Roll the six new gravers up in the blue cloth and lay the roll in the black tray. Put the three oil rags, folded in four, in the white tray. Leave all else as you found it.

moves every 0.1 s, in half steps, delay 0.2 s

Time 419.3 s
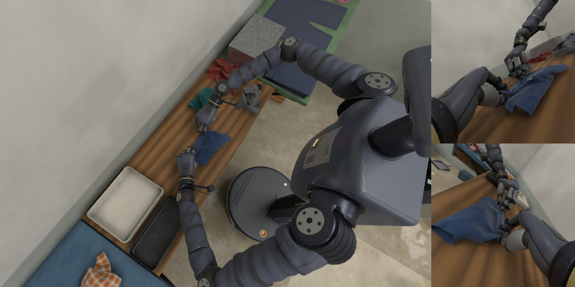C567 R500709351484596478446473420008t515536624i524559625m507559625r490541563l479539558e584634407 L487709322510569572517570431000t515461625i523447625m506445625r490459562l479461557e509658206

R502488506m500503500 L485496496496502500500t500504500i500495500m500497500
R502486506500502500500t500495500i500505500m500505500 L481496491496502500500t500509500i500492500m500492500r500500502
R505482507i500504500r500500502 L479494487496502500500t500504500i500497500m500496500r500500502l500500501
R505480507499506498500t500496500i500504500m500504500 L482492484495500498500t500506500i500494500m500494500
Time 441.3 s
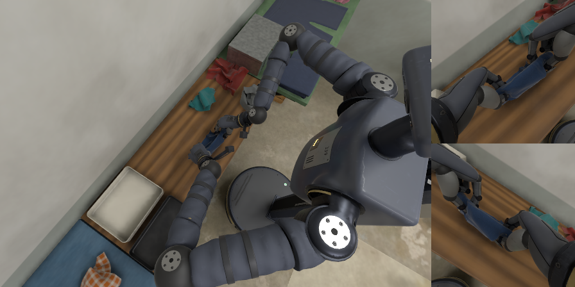C567 R520704341488597479409498541000t517543623i524557625m506554624r490543556l478542551e579620406 L501703318517597517564502423000t516458622i523445625m506449623r490457556l478459551e487619223

Lt501481492i498511496
hold
hold
Li498512495
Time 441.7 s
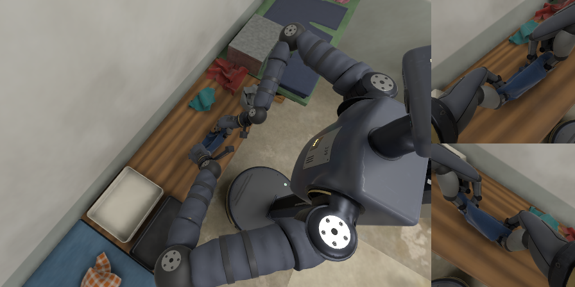C567 R520704341488597479409498541000t517543623i524557625m506554624r490543556l478542551e579620406 L501703318517597517564502423000t517458622i523445625m507449623r490457556l478459551e487619223

Lt501480491
hold
hold
hold
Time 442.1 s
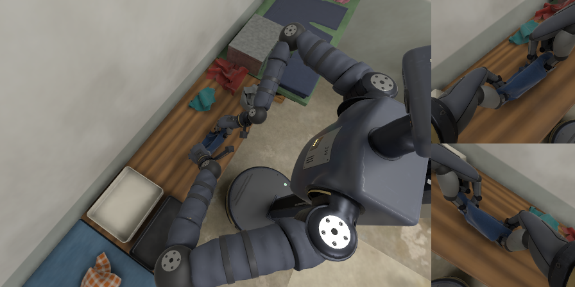C567 R520704341488597479409498541000t517543623i524557625m506554624r490543556l478542551e579620406 L501703318517597517564502423000t517458622i524445625m507449623r490457556l478459551e487619223

hold
hold
hold
hold
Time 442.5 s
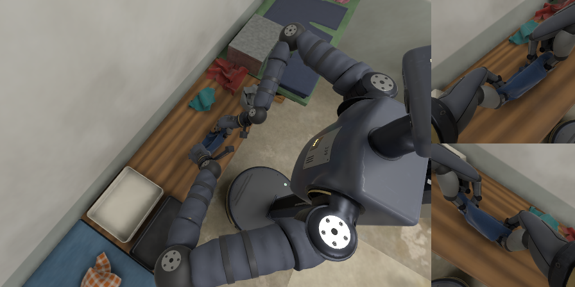C567 R520704341488597479409498541000t517543623i524557625m506554624r490543556l478542551e579620406 L501703318518597517564502423000t517458622i524445625m507449623r490457556l478459551e487619223

hold
hold
hold
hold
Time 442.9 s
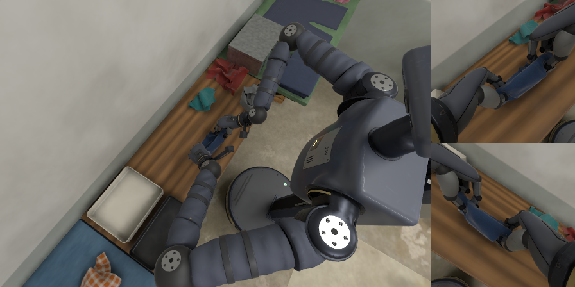C567 R520704341488597479409498541000t517543623i524557625m506554624r490543556l478542551e579620406 L501703318518597517564502423000t517458622i524445625m507449623r490457556l478459551e487619223

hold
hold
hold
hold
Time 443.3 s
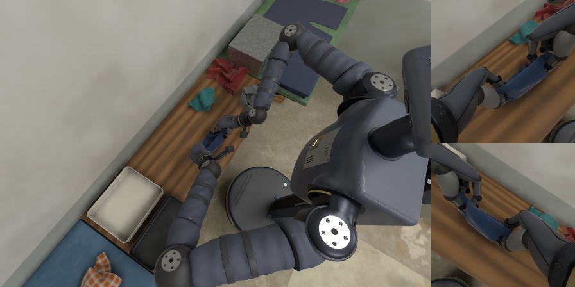C567 R520704341488597479409498541000t516543623i524557625m506554624r490543556l478542551e579620406 L501703318518597517564502423000t517458622i524445625m507448623r490457556l478459551e487619223

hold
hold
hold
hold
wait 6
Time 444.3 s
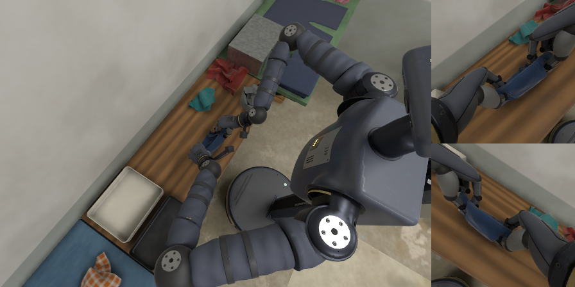C567 R520704341488597479409498541000t516543623i524557625m506554624r490543556l478542551e579620406 L501703318518597517564502423000t517458622i524445625m507448623r490457556l478459551e487619223

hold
R500496500502500499500 L500494500502500499500
R500494500504500498500 L500486500503498497500
R499490498507500497500 L500480500504498494500
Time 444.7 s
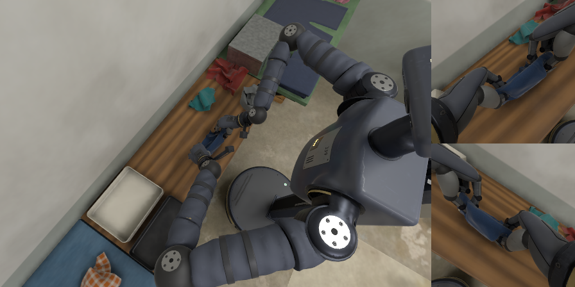C567 R520703341489597480409498541000t516543623i524557625m506554624r490543556l478542551e578620406 L501703318518597517564502423000t517458622i524445625m507448623r490457556l478459551e487619222

R499488498509500496500 L499478498506498493500
R501488497507500497500 L499476498506498493500
R501488497506500498500 L500476500506500493500
R500486500506500498500e487482490 L501478502505500496500t501480491
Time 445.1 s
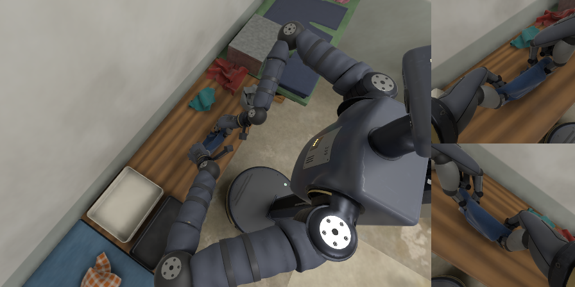C567 R520701341491599486409498540000t517544623i524557625m506554624r490543556l478542551e576617405 L501698318523595522565502424000t517458622i524445625m507449623r490457556l478459551e488617219

R500484500505502496500e488480492 L500478500503500497500
R500484500e494484496 L500476500503500497500
R500482500504500498500e494482496 L502474499503500497500
R502480499 L500472500503500497500
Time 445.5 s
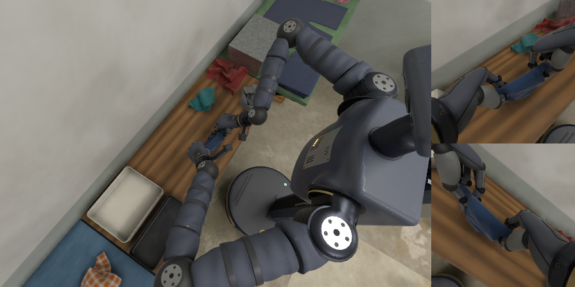C567 R520698341493599488409498541000t517544623i523557625m506554624r490543556l478542551e574614403 L501693319525594524565502424000t517458623i524445625m507449623r490457556l478459551e489614217

R502478499504500498500 L500474500503500497500
R500478500506500498500 L500474500503500497500
R500478500 L500474500503500497500e502476495
R500480500 L500476500503500497500m499509496
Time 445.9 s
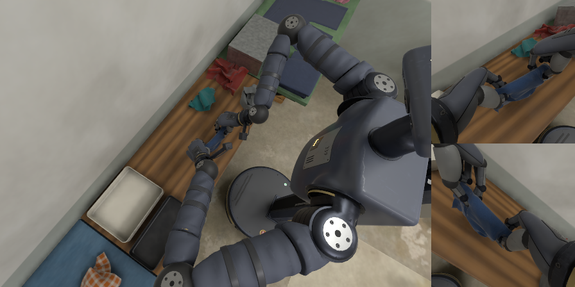C567 R520693341494599491409498541000t517544623i523557625m506555625r490543556l478542551e573610403 L501688319527593526566502424000t517458623i524445625m507449623r490457556l478459551e489611215

R501482502502500499500 L502478499503500497500
R501482502504500498500 L502480499
R500484500 L500482500
R499490498 L499488498501500497500
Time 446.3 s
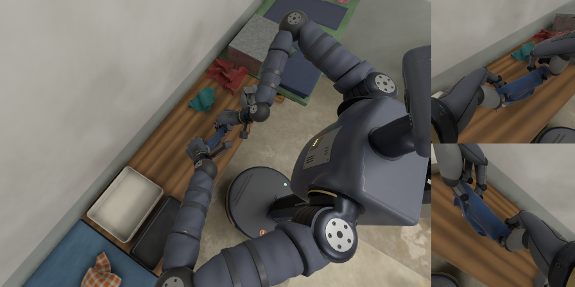C567 R520688341494600493409498541000t517544623i523557625m506555625r490543556l478542551e573606403 L501683319529592527566502425000t517458623i524445625m507449624r490457556l478459551e490607214

R500492500 L499492498
L500494500
hold
hold
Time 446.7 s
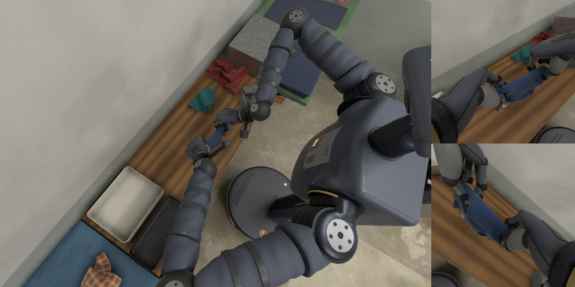C567 R520687341494600493409498541000t517544623i523557625m506555625r490543556l478542551e573605403 L501681319530591528566502425000t517458623i524445625m507449624r490457556l478459551e490606214

L500498500
hold
hold
hold
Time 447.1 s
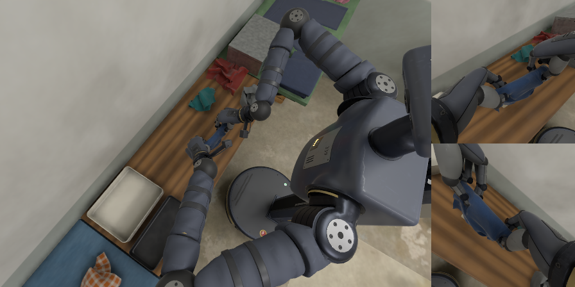C567 R520687341494600493409498541000t517544623i523557625m506555625r490543556l478542551e573605403 L501681319530591528566502425000t517458623i524445625m507449624r490457556l478459551e490606214

hold
hold
hold
hold
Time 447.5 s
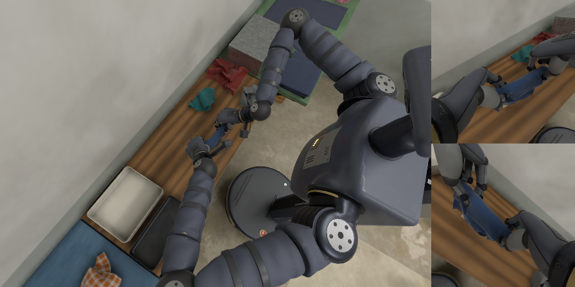C567 R520687341494600493409498541000t517544623i523557625m506555625r490543556l478542551e573605403 L501681319530591528566502425000t517458623i524445625m507449624r490457556l478459551e490606214

R500500500
hold
hold
hold
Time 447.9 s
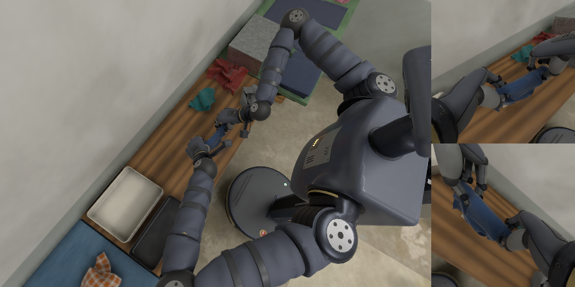C567 R520687341494600493409498541000t517544623i523557625m506555625r490543556l478542551e573605403 L501681319530591528566502425000t517458623i524445625m507449624r490457556l478459551e490606214

hold
hold
hold
hold
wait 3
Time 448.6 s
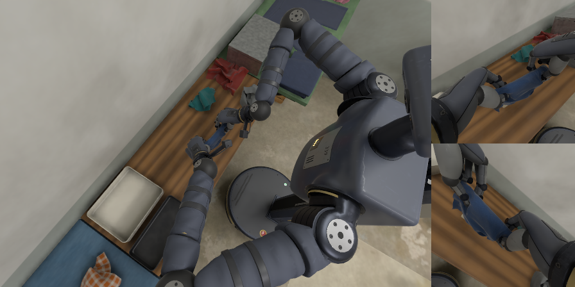C567 R520687341494600493409498541000t517544623i523557625m506555625r490543556l478542551e573605403 L501681319530591528566502425000t517458623i524445625m507449624r490457556l478459551e490606214

hold
hold
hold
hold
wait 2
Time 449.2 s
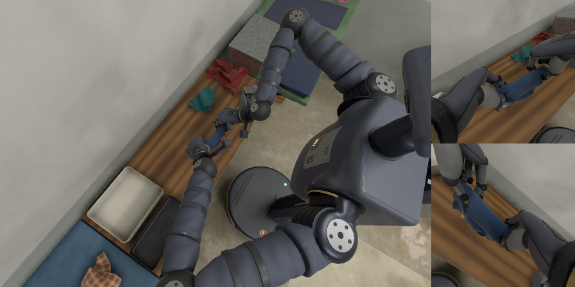C567 R520687341494600493409498541000t517544623i523557625m506555625r490543556l478542551e573605403 L501681319530591528566502425000t517458623i524445625m507449624r490457556l478459551e490606214

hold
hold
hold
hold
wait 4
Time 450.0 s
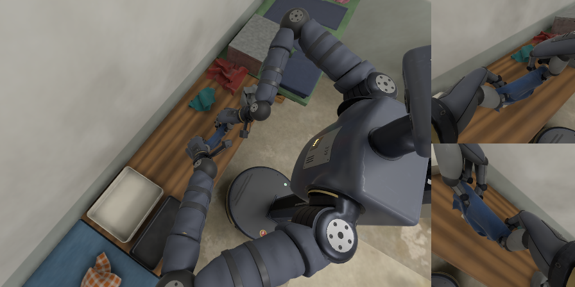C567 R520687341494600493409498541000t517544623i523557625m506555625r490543556l478542551e573605403 L501681319530591528566502425000t517458623i524445625m507449624r490457556l478459551e490606214

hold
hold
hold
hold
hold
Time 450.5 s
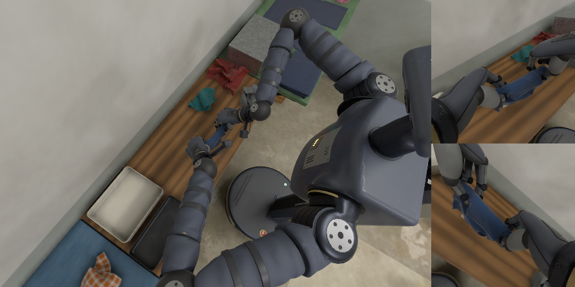C567 R520687341494600493409498541000t517544623i523557625m506555625r490543556l478542551e573605403 L501681319530591528566502425000t517458623i524445625m507449624r490457556l478459551e490606214

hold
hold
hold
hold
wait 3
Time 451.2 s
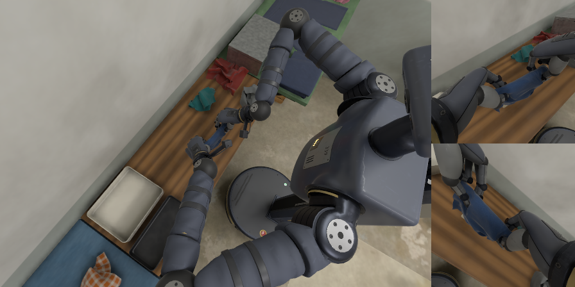C567 R520687341494600493409498541000t517544623i523557625m506555625r490543556l478542551e573605403 L501681319530591528566502425000t517458623i524445625m507449624r490457556l478459551e490606214

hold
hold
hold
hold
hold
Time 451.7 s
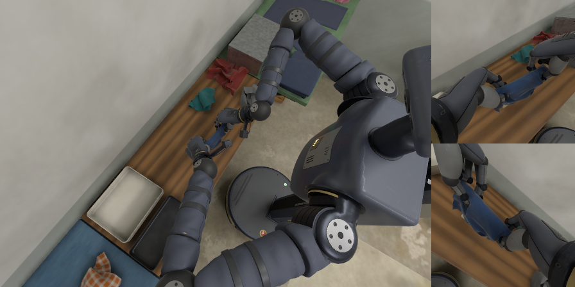C567 R520687341494600493409498541000t517544623i523557625m506555625r490543556l478542551e573605403 L501681319530591528566502425000t517458623i524445625m507449624r490457556l478459551e490606214

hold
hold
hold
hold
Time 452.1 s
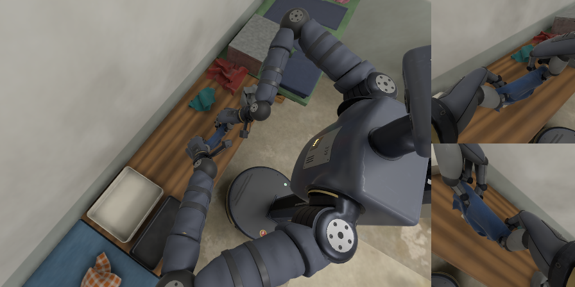C567 R520687341494600493409498541000t517544623i523557625m506555625r490543556l478542551e573605403 L501681319530591528566502425000t517458623i524445625m507449624r490457556l478459551e490606214

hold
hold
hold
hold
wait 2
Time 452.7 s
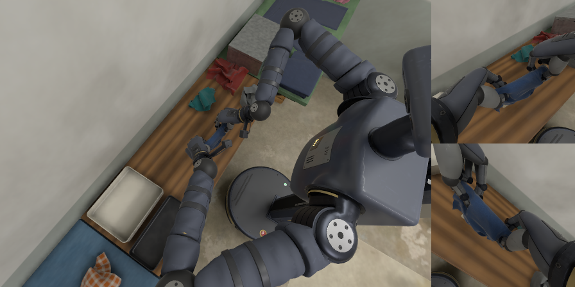C567 R520687341494600493409498541000t517544623i523557625m506555625r490543556l478542551e573605403 L501681319530591528566502425000t517458623i524445625m507449624r490457556l478459551e490606214

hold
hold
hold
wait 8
Li497513495
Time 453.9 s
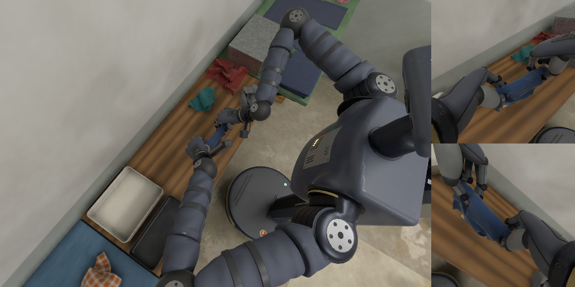C567 R520687341494600493409498541000t517544623i523557625m506555625r490543556l478542551e573605403 L501681319530591528566502425000t517458623i524445625m507449624r490457556l478459551e490606214

hold
hold
Lm498509495
hold
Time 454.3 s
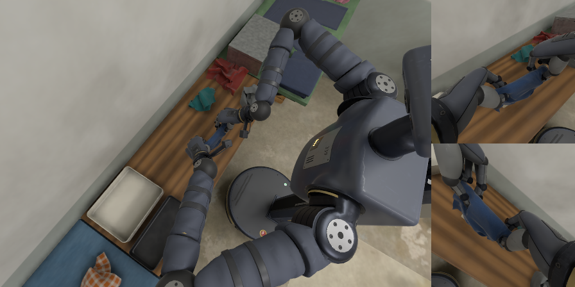C567 R520687341494600493409498541000t517544623i523557625m506555625r490543556l478542551e573605403 L501681319530591528566502425000t517458623i524445625m507449624r490457556l478459551e490606214

Lt501479491
hold
hold
hold
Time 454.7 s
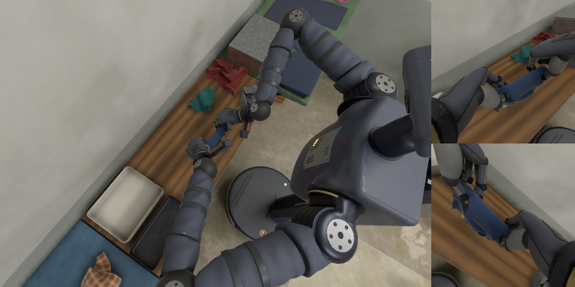C567 R520687341494600493409498541000t517544623i523557625m506555625r490543556l478542551e573605403 L501681319530591528566502425000t517458623i524445625m506449624r490457556l478459551e490606214

hold
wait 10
R500500500
R493500505 L494502502
R486502508498498501500e503492503 L487504506499500503500
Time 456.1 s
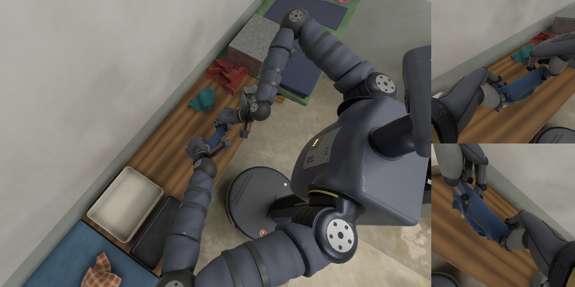C567 R520687341494600493409498541000t517544623i523557625m506555625r490543556l478542551e573605403 L501681319530591528566502425000t517458623i524445625m506449624r490457556l478459551e490606214

R480504513496496502500 L482508510497500503500
R476504515496496502500 L479512511497500503500
R476504515496498502500 L479514511497500503500
R476504515494498502500 L481514511497500503500
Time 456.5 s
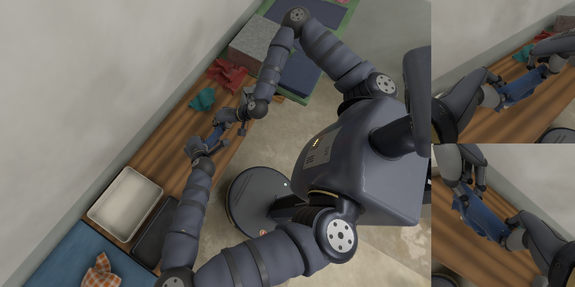C567 R516687343494599491408498539000t517544623i523557625m506555625r490543556l478542551e575605404 L498683320528592527566502424000t517458623i524445625m506449624r490457556l478459551e489606217

R478506514494498502500 L482516510497500503500
R479508511496498502500 L482516510498500505500
R481512511496498502500 L483518507498500505500
R481514511494498502500 L485520506497500503500
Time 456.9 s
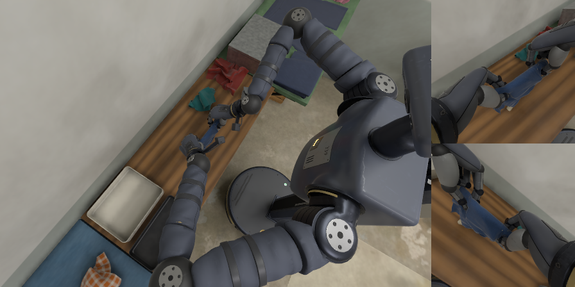C567 R510689347493599487407498537000t517544623i523557625m506554624r490543556l478542551e576606405 L493687323525594524565502424000t517457623i524445625m506449624r490457556l478459551e488607221

R483516507495498504500e500510500 L487520506497500503500
R489516505e501512502 L491522504497500503500
R496518502496500502500e500518500 L498524501497500503500
R501520497e502516504 L501522497497498503500
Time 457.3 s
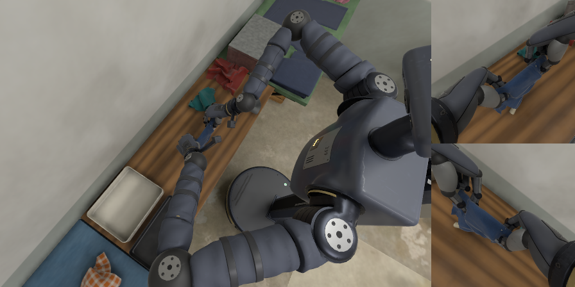C567 R507692348491598484407498536000t517544623i523557625m506554624r490543556l478542551e576609405 L490691324523595522565502424000t517457623i524445625m506449624r490457556l478459551e487609224

R505522496496500502500 L505522496498498505500
R507522495 L508524494498498505500
R508522494496500502500 L509524492497498503500e500514504
R509524492 L509524492e500510504
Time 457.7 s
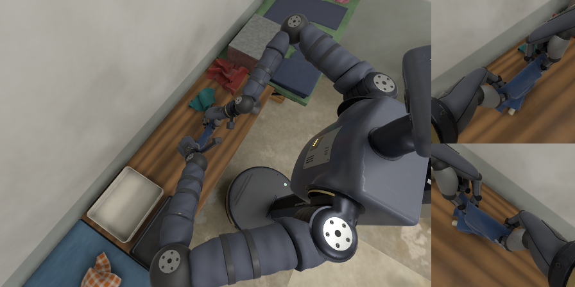C567 R507697347491598482407498536000t517544623i524557625m505554624r490543556l478542551e577614406 L491696323520596520566502425000t517457623i524445625m506449624r490457556l478459551e487614224

R509524492498500501500 L512522493496498502500e500516500
R511522491498500501500 L511522491e502522499
R514522492 L515522489499500503500e503522497
R516524491498500501500 L515522489499498503500
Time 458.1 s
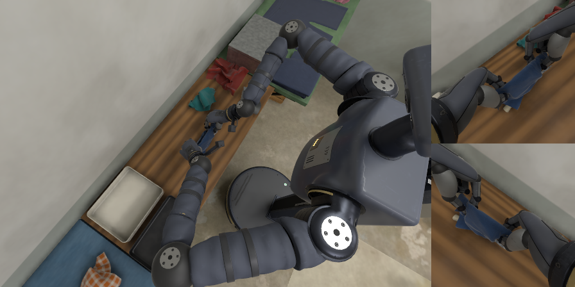C567 R509703345490597480407498536000t517544623i524557625m505554624r490543556l478542551e577618406 L493702321518597518567501426000t517457623i524445625m506449624r490457556l478459551e487617225

R519524488 L517522488
R517520488498500501500 L517520488
R513516490 L514516492
R512512493e499508498 L510512493
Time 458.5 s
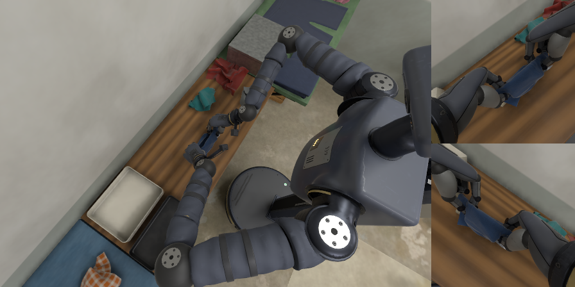C567 R513708343490597479407498536000t517544623i524557625m505554624r490543556l478542551e578624405 L496707319517597518568502426000t517457623i524445625m506449624r490457556l478459551e488622223

L505508496498498501500
hold
L500506500500500500500
hold
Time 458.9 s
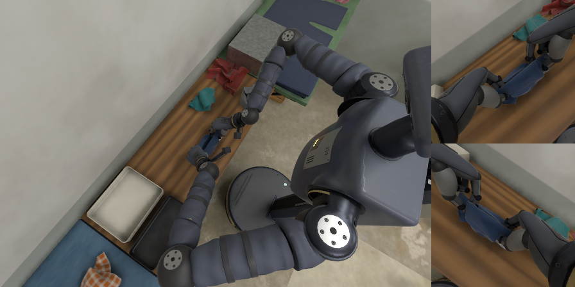C567 R515710342490597478407498536000t517544623i524557625m505554624r490543556l478542551e578625405 L498708318516597518568502427000t517457623i524445625m506451622r490457556l478459551e488623223

hold
hold
hold
hold
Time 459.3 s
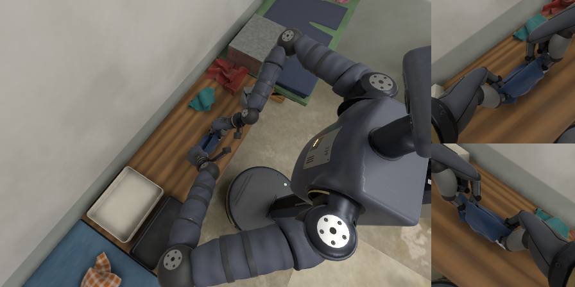C567 R515710342490597478407498536000t517544623i524557625m505554624r490543556l478542551e578625405 L498708318516597518568502427000t517457623i524445625m506451622r490457556l478459551e488623223

hold
hold
hold
hold
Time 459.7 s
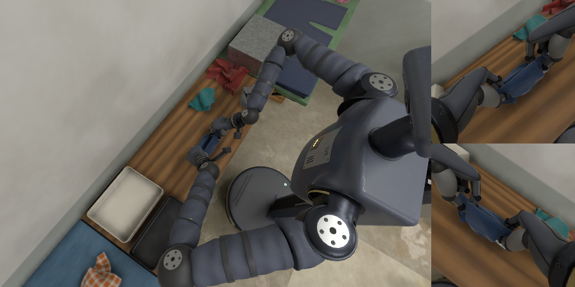C567 R515710342490597478407498536000t517544623i524557625m505554624r490543556l478542551e578625405 L498708318516597518568502427000t517457623i524445625m506451622r490457556l478459551e488623223

hold
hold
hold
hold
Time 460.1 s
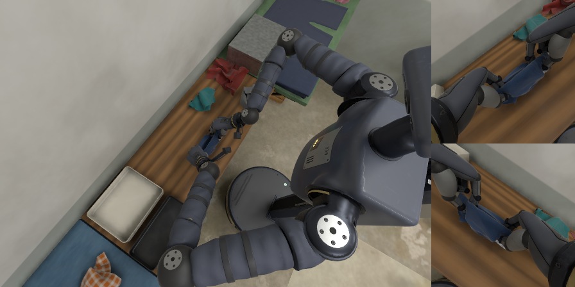C567 R515710342490597478407498536000t517544623i524557625m505554624r490543556l478542551e578625405 L498708318516597518568502427000t517457623i524445625m506451622r490457556l478459551e488623223

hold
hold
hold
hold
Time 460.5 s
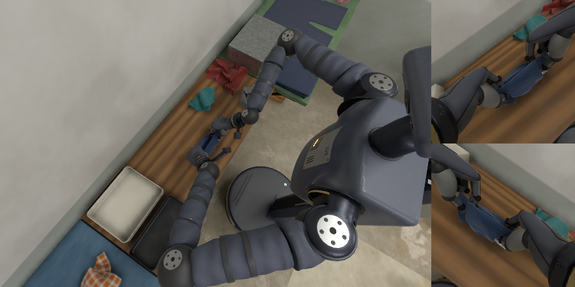C567 R515710342490597478407498536000t517544623i524557625m505554624r490543556l478542551e578625405 L498708318516597518568502427000t517457623i524445625m506451622r490457556l478459551e488623223

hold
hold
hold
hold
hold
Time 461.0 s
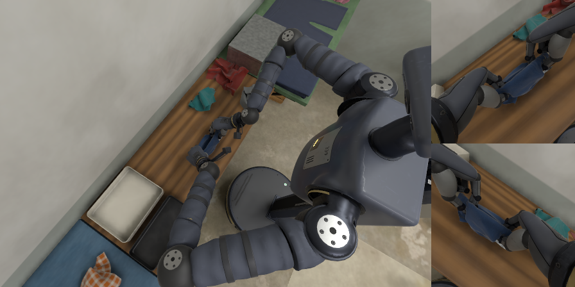C567 R515710342490597478407498536000t517544623i524557625m505554624r490543556l478542551e578625405 L498708318516597518568502427000t517457623i524445625m506451622r490457556l478459551e488623223

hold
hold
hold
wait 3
L500500500
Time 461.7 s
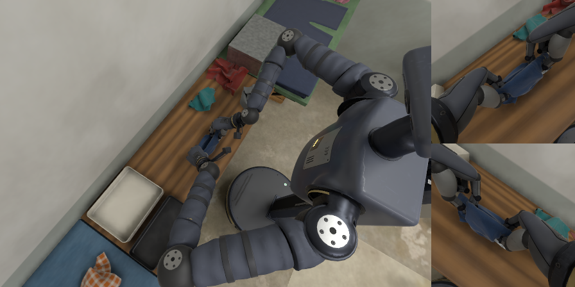C567 R515710342490597478407498536000t517544623i524557625m505554624r490543556l478542551e578625405 L498708318516597518568502427000t517457623i524445625m506451622r490457556l478459551e488623223

hold
hold
hold
L500500500
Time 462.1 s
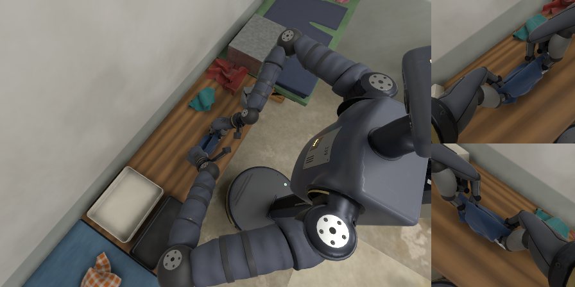C567 R515710342490597478407498536000t517544623i524557625m505554624r490543556l478542551e578625405 L498708318516597518568502427000t517457623i524445625m506451623r490457556l478459551e488623223

R500500500
hold
hold
hold
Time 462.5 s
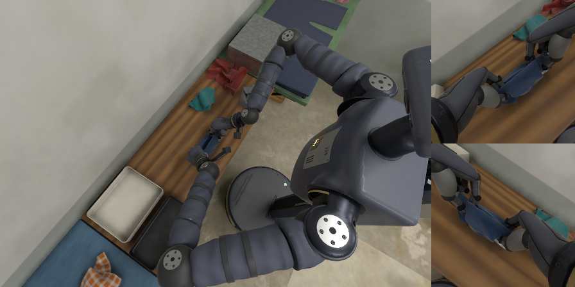C567 R515710342490597478407498536000t517544623i524557625m505554624r490543556l478542551e578625405 L498708318516597518568502427000t517457623i524445625m506451623r490457556l478459551e488623223

Rt501517492m500492496r500500501l500500501 Lt501482492i497512495m500506497
Rt500508497i499494498m500496498r500499502 L500504500t499491497i498506498m500500499r500501502l500500502
Rt499497501i500498500m501501501r500499505l501499504 Lt498502500i499500499m500494502r500501505l501502504
Rt498493502i500500501m501503501r500498505l501498505 L501504502t498506501i500498500m500492503r500502505l501502507
Rt498492502m501503501 Lt497507502m501492504r500501504
